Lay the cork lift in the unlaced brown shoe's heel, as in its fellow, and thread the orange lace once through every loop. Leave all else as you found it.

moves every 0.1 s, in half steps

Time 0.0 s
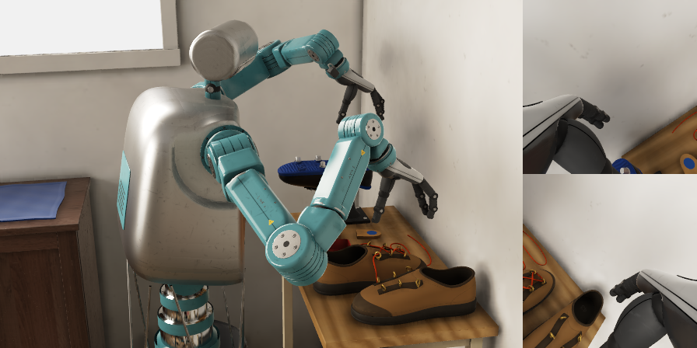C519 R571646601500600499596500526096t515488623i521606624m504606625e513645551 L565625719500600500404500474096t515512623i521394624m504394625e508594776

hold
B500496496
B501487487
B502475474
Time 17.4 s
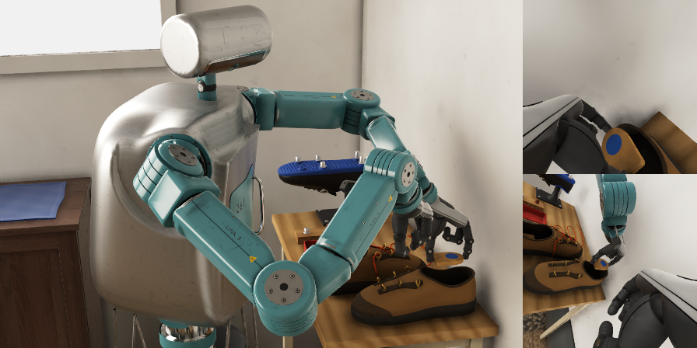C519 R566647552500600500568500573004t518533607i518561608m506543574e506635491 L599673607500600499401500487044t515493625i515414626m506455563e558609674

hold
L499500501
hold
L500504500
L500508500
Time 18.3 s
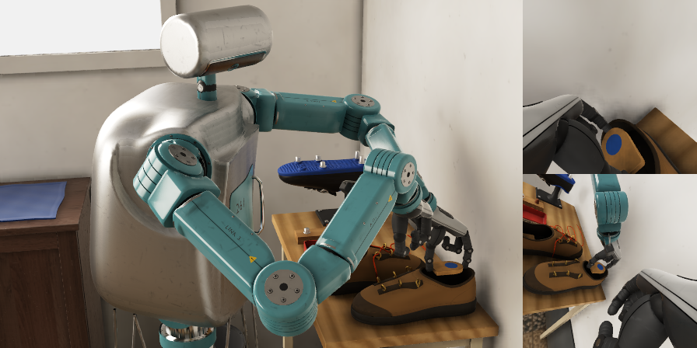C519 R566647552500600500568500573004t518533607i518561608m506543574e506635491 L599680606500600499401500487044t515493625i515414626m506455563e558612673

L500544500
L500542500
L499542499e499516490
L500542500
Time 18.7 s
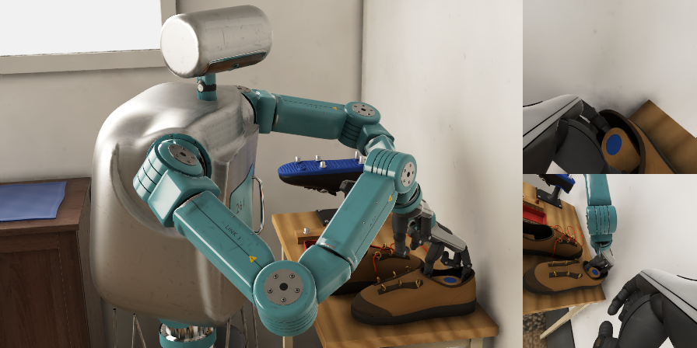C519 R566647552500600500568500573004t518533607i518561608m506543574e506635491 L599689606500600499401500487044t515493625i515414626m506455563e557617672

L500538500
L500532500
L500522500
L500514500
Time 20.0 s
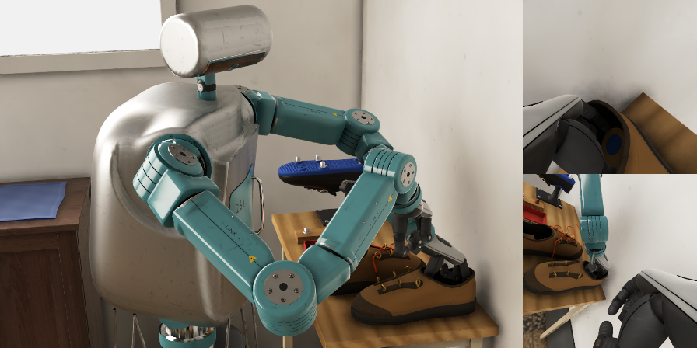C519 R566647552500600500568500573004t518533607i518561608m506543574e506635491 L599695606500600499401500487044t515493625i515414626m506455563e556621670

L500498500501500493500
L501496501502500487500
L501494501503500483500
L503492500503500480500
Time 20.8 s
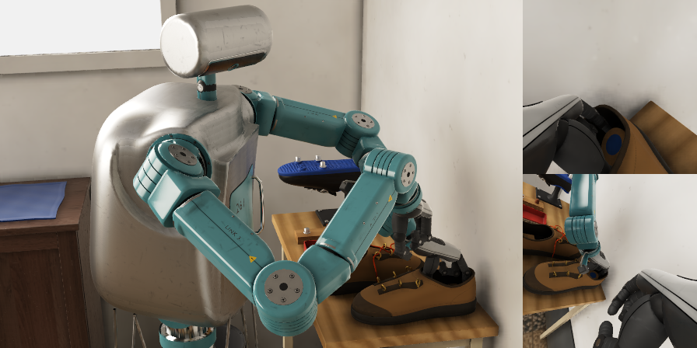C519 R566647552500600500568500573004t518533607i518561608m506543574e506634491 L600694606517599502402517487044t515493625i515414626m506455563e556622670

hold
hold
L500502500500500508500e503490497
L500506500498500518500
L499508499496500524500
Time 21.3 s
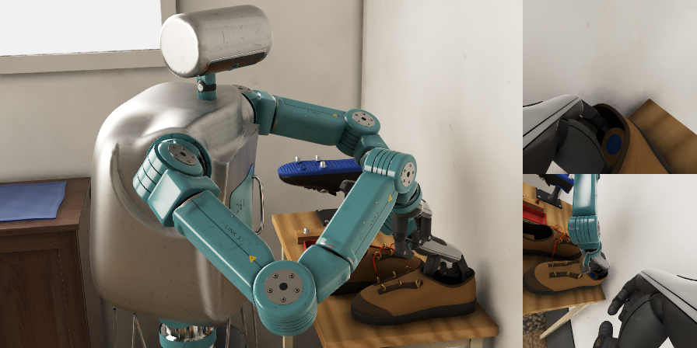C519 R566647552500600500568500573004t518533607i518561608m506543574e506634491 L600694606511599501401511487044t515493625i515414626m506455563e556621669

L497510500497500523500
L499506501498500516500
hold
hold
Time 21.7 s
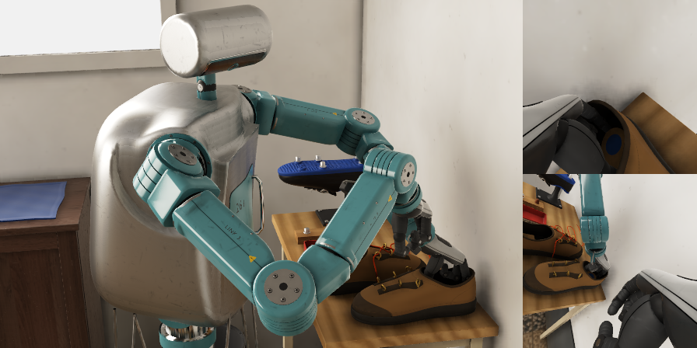C519 R566647552500600500568500573004t518533607i518561608m506543574e506634491 L599695606500600500401499487044t515493625i515413626m506455563e556621670

hold
Lt500498500i500502500
Lt499500500i500499500
Lt500501500
Lt500502500i500498500
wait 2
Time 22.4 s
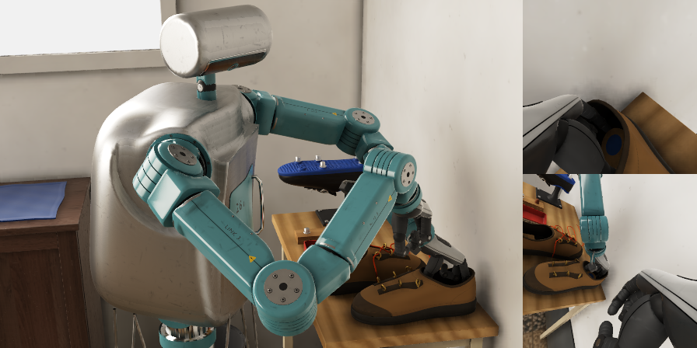C519 R566647552500600500568500573004t518533607i518561608m506543574e506634491 L599695606500600500401500487046t515495625i515412626m506455563e556621670

hold
hold
Li500498500
hold
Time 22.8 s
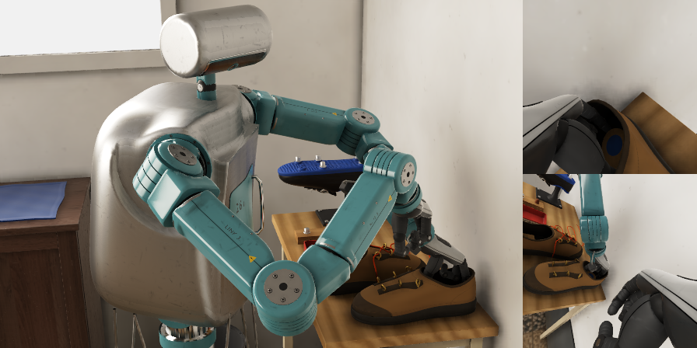C519 R566647552500600500568500573004t518533607i518561608m506543574e506634491 L599695606500600500401500487046t515495625i515412626m506455563e556621670

Lt500501500i500496500
Li500495500
Li500495500
hold
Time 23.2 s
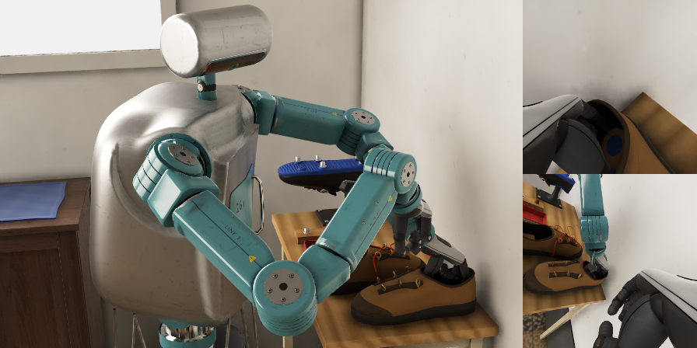C519 R566647552500600500568500573004t518533607i518561608m506543574e506634491 L599695606500600500401500487049t515496625i515409626m506455563e556621670

L500500500501500499500
L500498500501500496500
L501496499500500492500t500501500m500500501
L501496499502500487500t500502500m500501504
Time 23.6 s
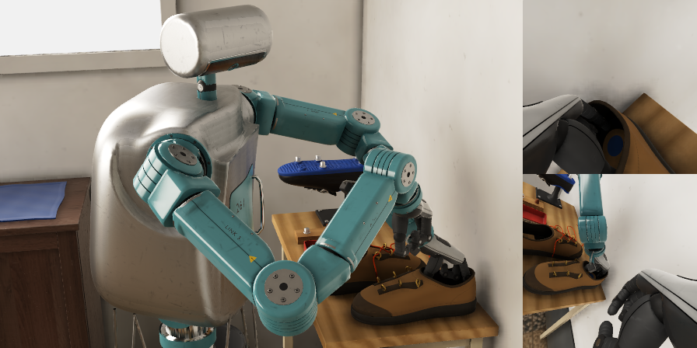C519 R566647552500600500568500573004t518533607i518561608m506543574e506634491 L599695606503600500401503487050t515496625i515407626m506455563e556621670

L500494500502500484500t500503499m500501507
L500494500503500483500t500504499i500499499m500501507
L501496501502500484500i500498499m500500506
L500498500500500489500m500500504
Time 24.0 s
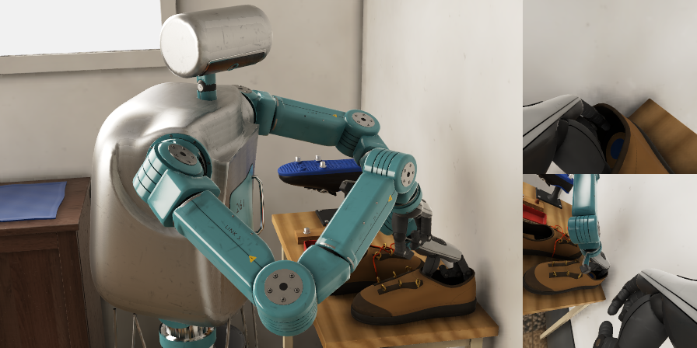C519 R566647552500600500568500573004t518533607i518561608m506543574e506634491 L600694607514599502402514487053t515500625i515407626m506457571e556622670

L500498500500500494500t500502500
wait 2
Lt501501500i501498500
Lt501501500
Lt501499500i501502500m500500501
Lt500493500i500508500
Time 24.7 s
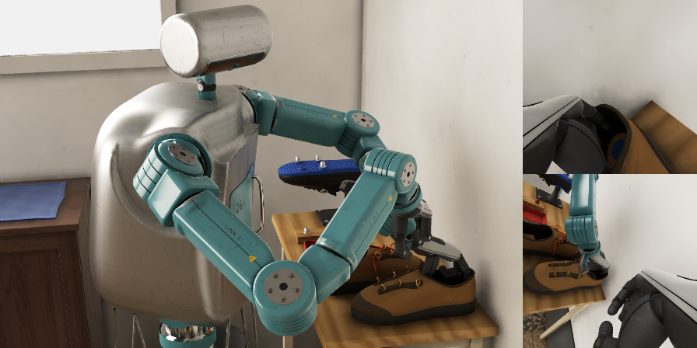C519 R566647552500600500568500573004t518533607i518561608m506543574e506634491 L600693607516599501402516487055t515501625i515406626m506457574e556622670

Lt500489500i500511500
Lt500490500i500511500
Lt500490500i500511500
Lt500490500i500504500
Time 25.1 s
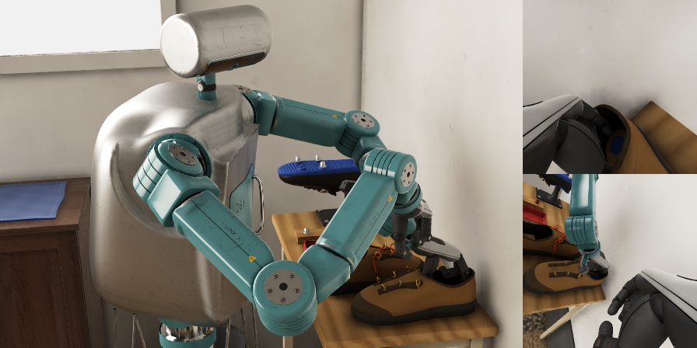C519 R566647552500600500568500573004t518533607i518561608m506543574e506634491 L600693607517599502402517487036t515489625i515420626m506457574e556622670

Lt500492500i500505500
Lt500500499i500504499
Lt500497499i500510499m500500497
Lt500498500i500501500m499500500
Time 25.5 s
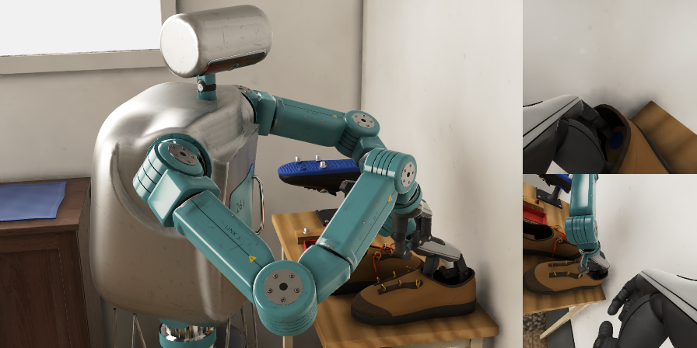C519 R566647552500600500568500573004t518533607i518561608m506543574e506634491 L600693607517599502402517487027t515484624i515427625m506457574e556622670

Lt500496500i500502500m499500500
Lt500499500i500497500m500500502
hold
hold
L501500499
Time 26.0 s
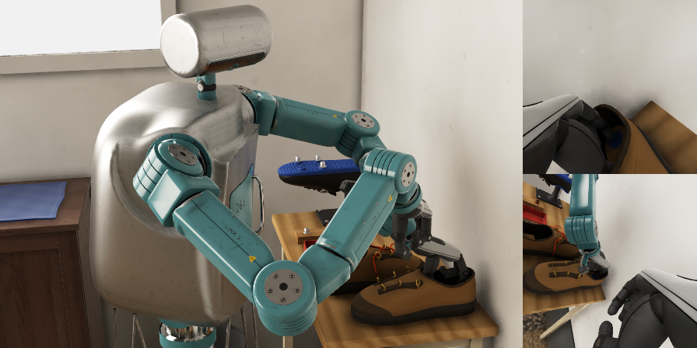C519 R566647552500600500568500573004t518533607i518561608m506543574e506634491 L600693607517599502402517487025t515481624i516426625m506457574e556622670

L503500500
hold
hold
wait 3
L503500500
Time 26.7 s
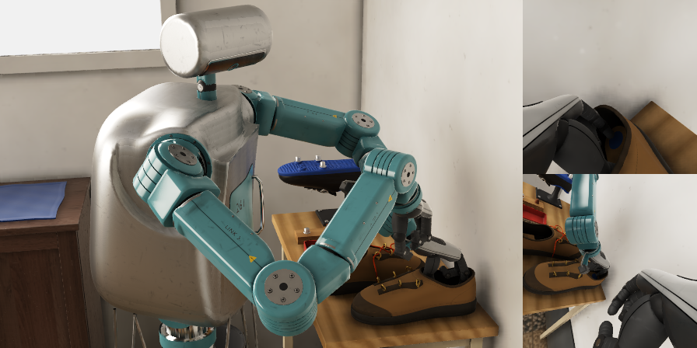C519 R566647552500600500568500573004t518533607i518561608m506543574e506634491 L600693607517599502402517487025t515481624i515426625m506457574e556622670

hold
hold
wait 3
L500496500
L497490500e504488499
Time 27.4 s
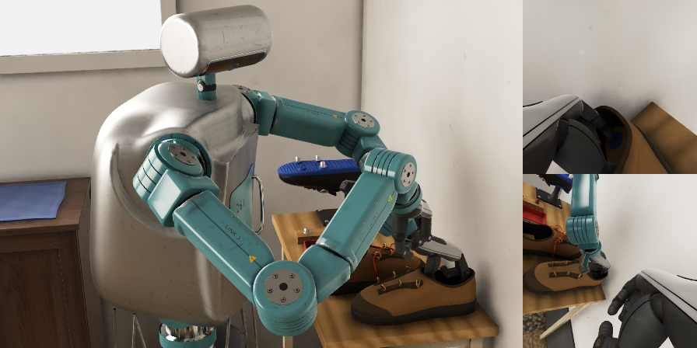C519 R566647552500600500568500573004t518533607i518561608m506543574e506634491 L601693607517599502402517487025t515481624i515426625m506457574e556622670

L494474500500500503500
L493460499500500506500
L494438500498500513500
L496424499497500520500
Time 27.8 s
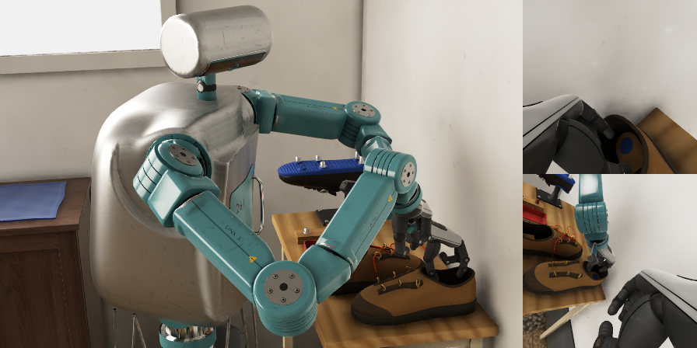C519 R566647552500600500568500573004t518533607i518561608m506543574e506635491 L599683606510599501401510487025t515481624i515426625m506457574e557617671

L493416499498500521500e506446514
L490422498498500518500e504450510
L489440497e501464507
L490460498500500506500
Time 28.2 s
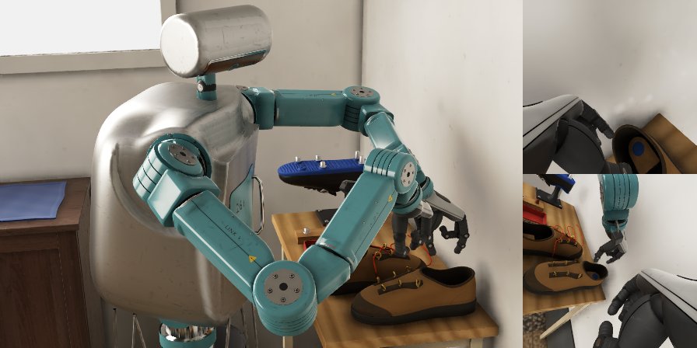C519 R566647552500600500568500573004t518533607i518561608m506543574e506634491 L597669606500600500401500487025t515481624i515425625m506457574e558607674

L493480499
hold
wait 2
Lt500501501i500498501
Lt500508502i499492502
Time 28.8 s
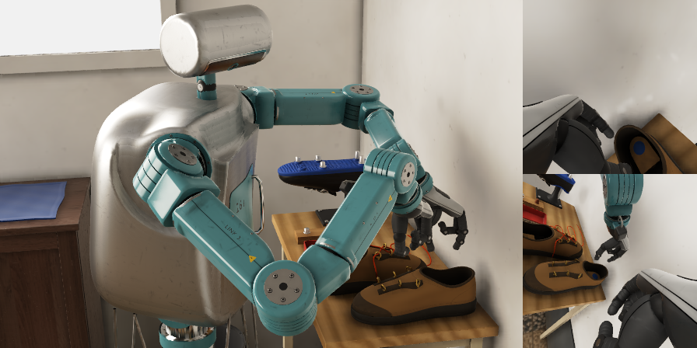C519 R566647552500600500568500573004t518533607i518561608m506543574e506634491 L596667606499600500401499487027t515482625i515424626m506457574e558606674

Lt500516502i499480501
Lt500524499i500478499
Lt501520498i501479497
Lt501514497
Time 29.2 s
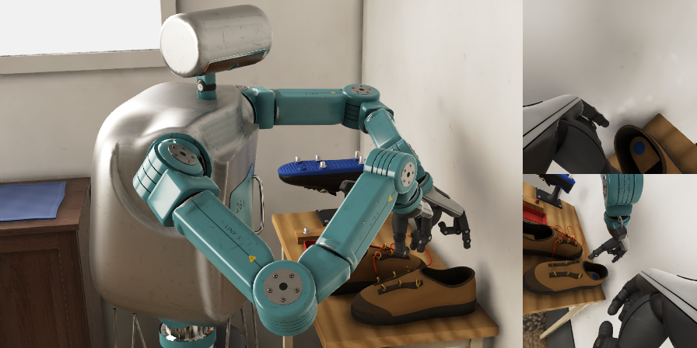C519 R566647552500600500568500573004t518533607i518561608m506543574e506634491 L596667606499600500401499487065t515507625i515398625m506457574e558606674

Lt500508498
hold
hold
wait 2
L496502510500504500500t500495501i500505501
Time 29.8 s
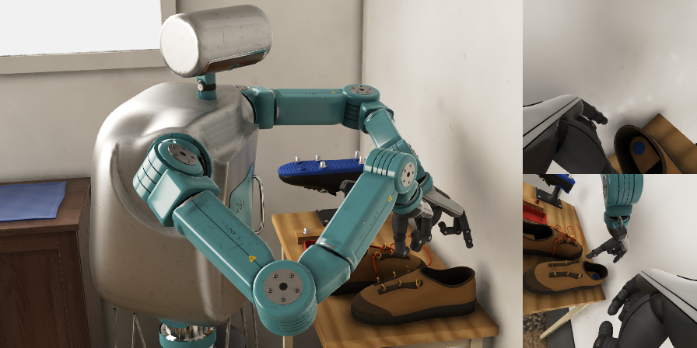C519 R566647552500600500568500573004t518533607i518561608m506543574e506634491 L596667606499600500401499487072t515512623i516395624m506457574e558606674

L491502523500508500500t500489501i500510501
L483504542500516500500t500487501i500514500
L474506559500524500500t500489499i500514494
L467510575500530500500t500490493i500514486
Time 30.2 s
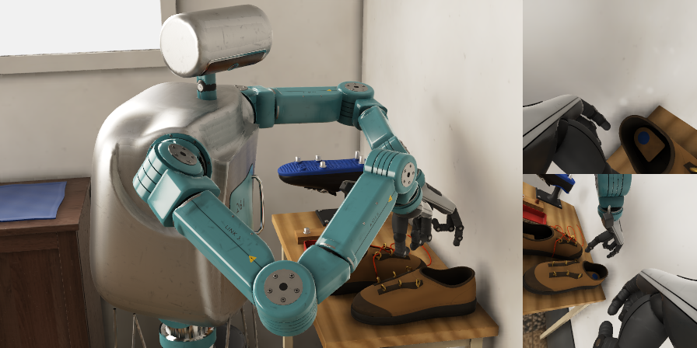C519 R566647552500600500568500573004t518533607i518561608m506543574e506634491 L593668614500600500400500498050t515499624i516411624m506457574e555606685

L462510585500532500500t500488485i500512484e447496608
L460510590500534500500t501489484i501510489e434492610
L460510590500536500500t501491489i501510496e421492608
L458510589500536500500t501488495i501509499e413496597
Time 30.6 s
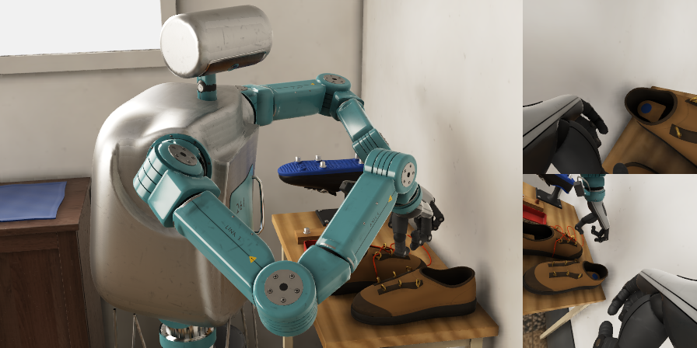C519 R566647552500600500568500573004t518533607i518561608m506543574e506635491 L584670632500600500403500522028t517484608i516427608m506457574e541605707

L460510587500536500500i501511500e406496587
L461510589499536501500t501489499i501505500
L460512590499534501500i501504500
L460512590500534500500
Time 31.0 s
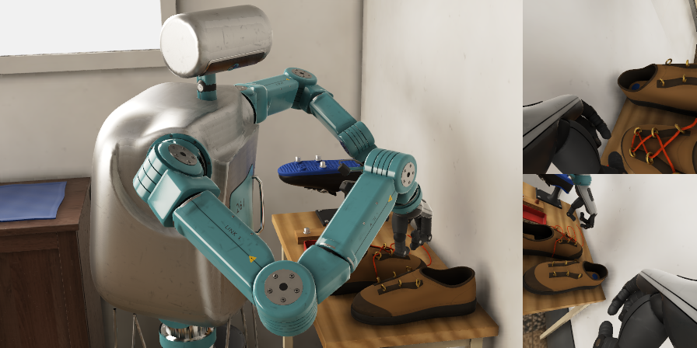C519 R566647552500600500568500573004t518533607i518561608m506543574e506634491 L576672651500600499411501547011t517472606i518435608m506457574e520604724

L461514586501534501500t499504500i500502499
L470526575501530501500t499503499i500505498m500500498
L475542561500524500500t500499500i500501500m500499500
L481564541500518500500t500499500i500501500m500499500
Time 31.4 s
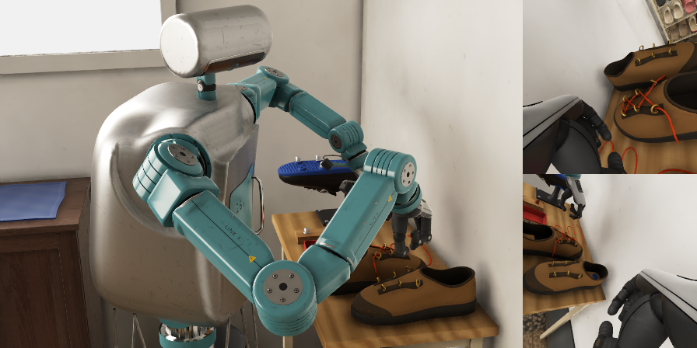C519 R566647552500600500568500573004t518533607i518561608m506543574e506635491 L569678666500600499423501564010t517473606i518439607m506457573e503605731

L490578524t501497499i501502499m500500498
L496582510501504501500t501498500i500499500m500500501
L500576503i500501500m500501500
L500556500t500499501i499498501m500500502
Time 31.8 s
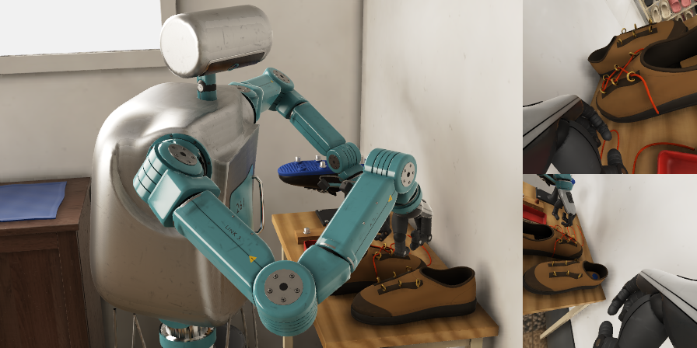C519 R566647552500600500568500573004t518533607i518561608m506543574e506634491 L568694669500600499426500568007t518470606i518438607m506456574e508607729

L500536500
L500518500
hold
hold
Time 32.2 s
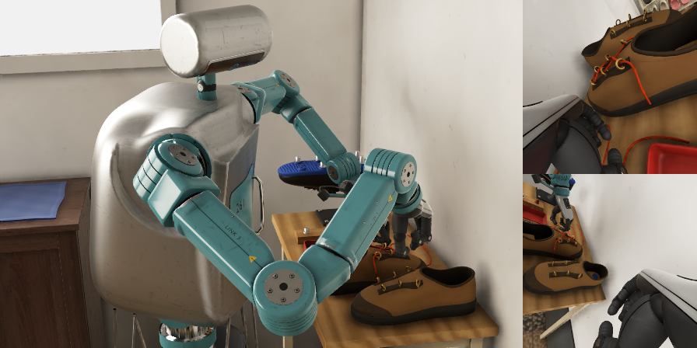C519 R566647552500600500568500573004t518533607i518561608m506543574e506634491 L568699669500600500426500568007t518469607i518437608m506456575e511608728

hold
hold
L500506500
L500516497
L501528496
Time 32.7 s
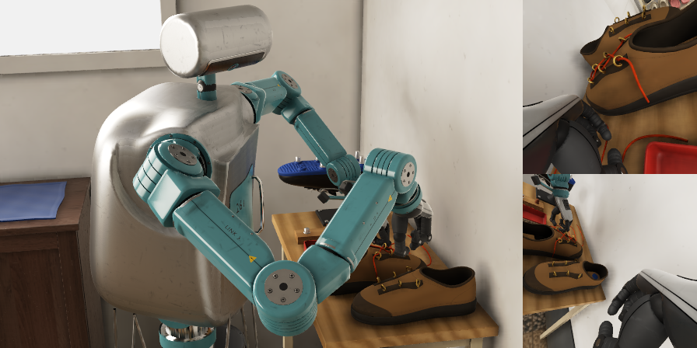C519 R566647552500600500568500573004t518533607i518561608m506543574e506634491 L568701669500600500426500568007t518469607i518437608m506456575e512608728

L500534494
L500534497
L500526497
L500516500
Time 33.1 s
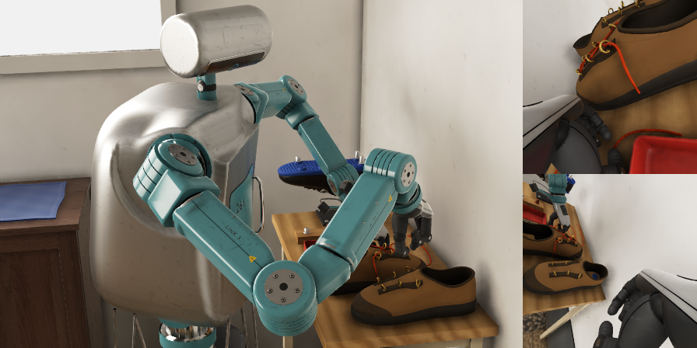C519 R566647552500600500568500573004t518533607i518561608m506543574e506634491 L568707669500600500426500568007t518469607i518437608m506456575e515611726

L499510499
hold
L500504500
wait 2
L500506500t500497500i500502501
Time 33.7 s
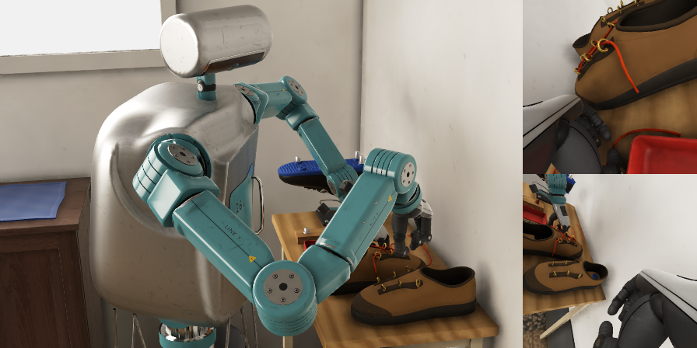C519 R566647552500600500568500573004t518533607i518561608m506543574e506634491 L568708668500600499426500567007t517469606i518438607m506456575e515612726

Lt500495500i500504501
hold
Li500504500
Li500504500
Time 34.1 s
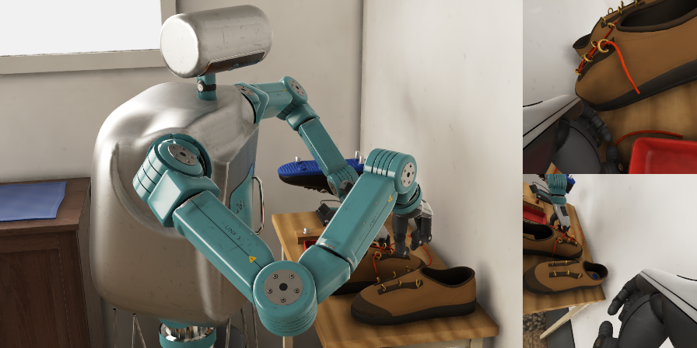C519 R566647552500600500568500573004t518533607i518561608m506543574e506634491 L568708668500600499426501568000t517464606i518442607m506456575e516612726

Lt500499500i500504500
Lt500498500i500504501
Lt500498500i500504501
Lt500497500i500504501
Li500504500
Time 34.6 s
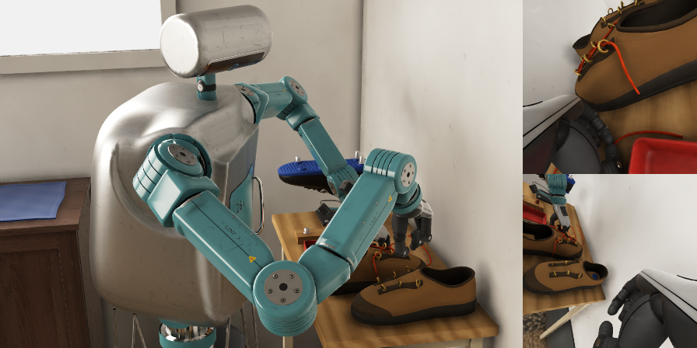C519 R566647552500600500568500573004t518533607i518561608m506543574e506634491 L568708668500600499426501568000t517462606i519446607m506456575e516612726

Lt500497500i500504500
Lt500496500i500504500
hold
L497506506t500500499i500500501
L497504506t501498498i501503499m500500499
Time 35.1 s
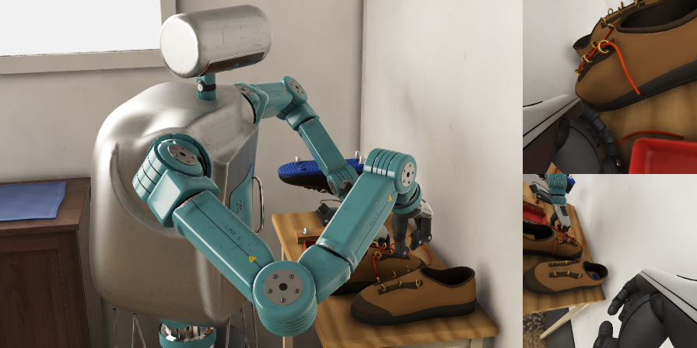C519 R566647552500600500568500573004t518533607i518561608m506543574e506634491 L568707668500600499426501568000t517460607i519448608m506456574e516612726

L500500508501498501500t501495497i501505497m500500497
L506494511500494500500t501494497i501506497
L514492517501488499500m500500497
L522494528501478499500m500500497
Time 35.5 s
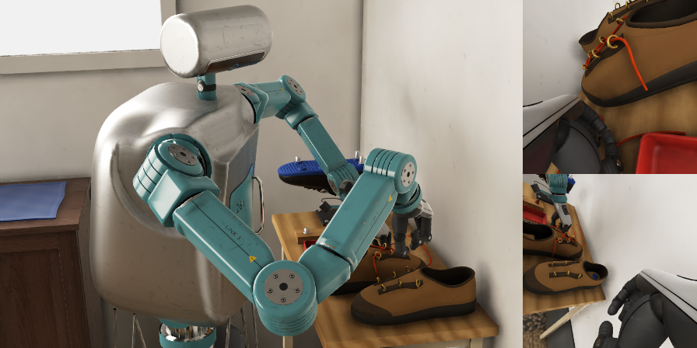C519 R566647552500600500568500573004t518533607i518561608m506543574e506634491 L570706671500600500422500563000t517461607i519449608m506456571e515611726

L529496538500472500500m500500497
L532498541500470500500m500500497
L532500538500470500500m500500497
L528504534500474500500m500500497
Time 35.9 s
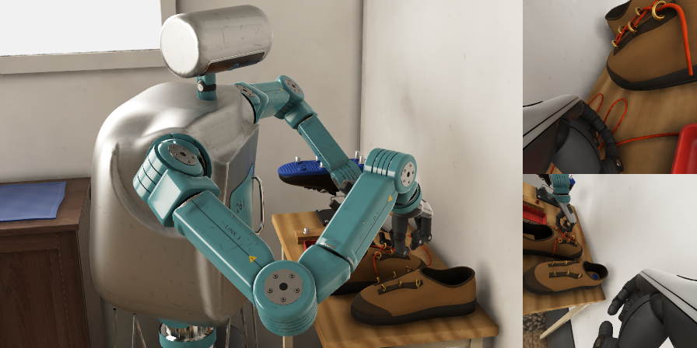C519 R566647552500600500568500573004t518533607i518561608m506543574e506634491 L576706679500600500411500545000t517461607i519449608m506456567e513611727

L521506524500482500500m500500497
L511506514500490500500m500500497
L503504506
L501502501501498499500m500499498
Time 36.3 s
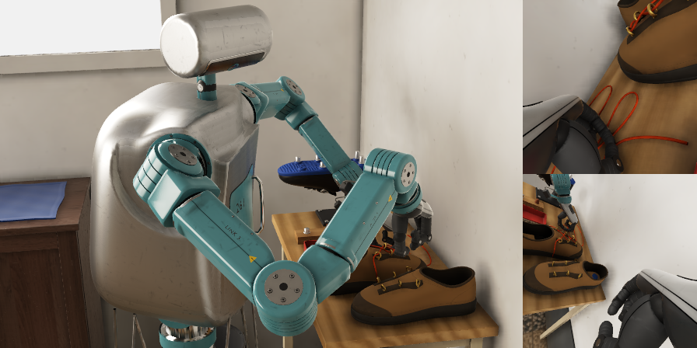C519 R566647552500600500568500573004t518533607i518561608m506543574e506634491 L578707682500600499408500539000t517461607i519449608m507456564e514612727

hold
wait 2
Li501504497m500500501
Lt501499498i500499498m500501505
Lt500504500i499493500m500501509
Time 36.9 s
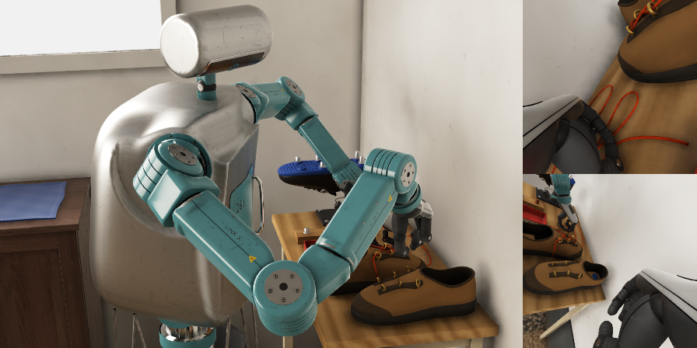C519 R566647552500600500568500573004t518533607i518561608m506543574e506634491 L578707682501600500408501538000t518460606i520448607m506456564e514612727

Lt500507500i498491500m500499507
Lm500500503
Li499495500m500500502
Lt500501500i499497500
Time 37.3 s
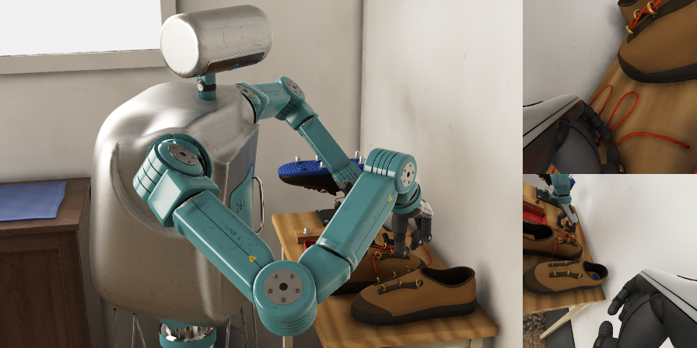C519 R566647552500600500568500573004t518533607i518561608m506543574e506634491 L578707682501600500408501538004t518467606i518439607m507456571e514612727

Li499498501m500500502
L500498500i500500501m500500502
L500494500
L497486497500506500500i500501500
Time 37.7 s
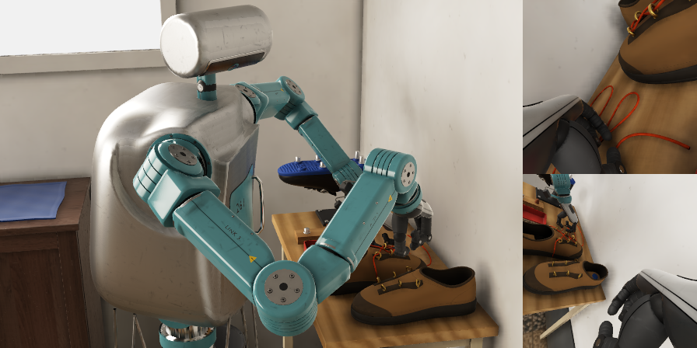C519 R566647552500600500568500573004t518533607i518561608m506543574e506634491 L578706682500600500408500539005t518467606i518438608m507456574e514612727

L494476494500514500500
L490470490500522500500
L486470489500530500500
L483478486499534501500
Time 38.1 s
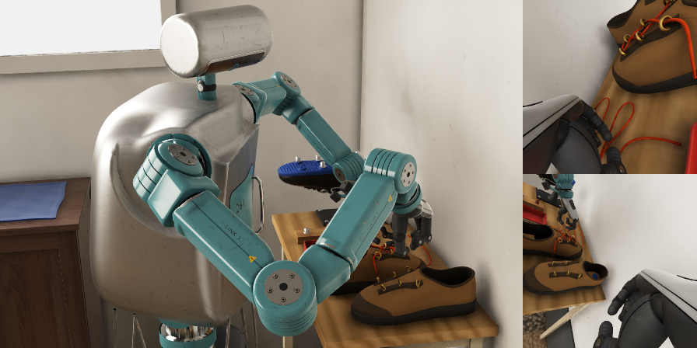C519 R566647552500600500568500573004t518533607i518561608m506543574e506634491 L576700679501600500416501554005t518467606i518438608m507456574e511609728

L483486483499538501500
L483496483500538500500
L483500483500538500500
L482506481500538500500e517500495
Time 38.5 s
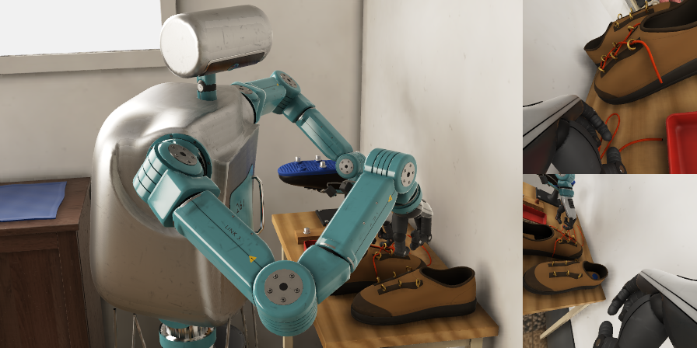C519 R566647552500600500568500573004t518533607i518561608m506543574e506634491 L572700676500600499433500575005t518467606i518438608m507456574e511608728

L483514483500540500500
L485522484500538500500
L485528484500532500500
L487528487500524500500
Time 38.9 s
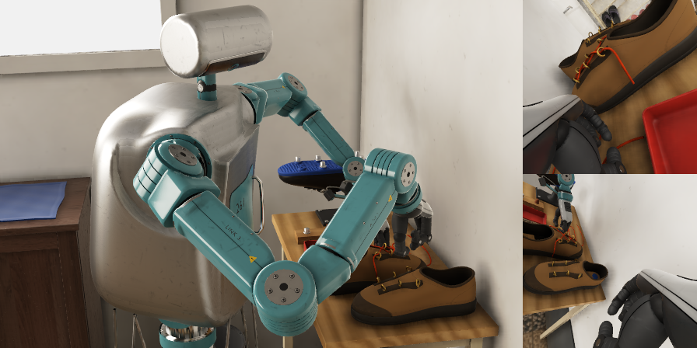C519 R566647552500600500568500573004t518533607i518561608m506543574e506635491 L569704673500600500454500589005t518467606i518438608m507456574e516609726

L493526493500514500500
L497520497500508500500
L500512500
L500506500
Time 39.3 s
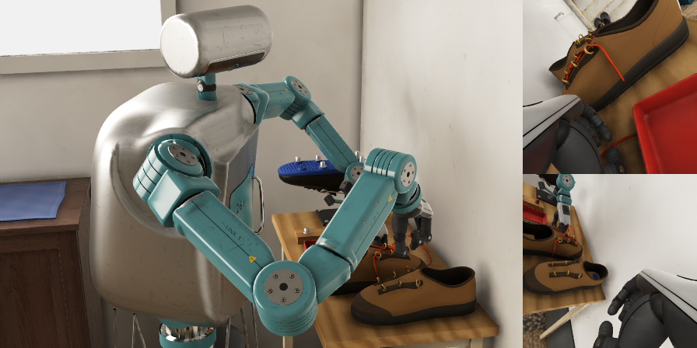C519 R566647552500600500568500573004t518533607i518561608m506543574e506635491 L569708672500600499458501591004t518467606i518439607m507456574e518611725

L499506501
Li500500501
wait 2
Lt500496501i500504501
L499508501
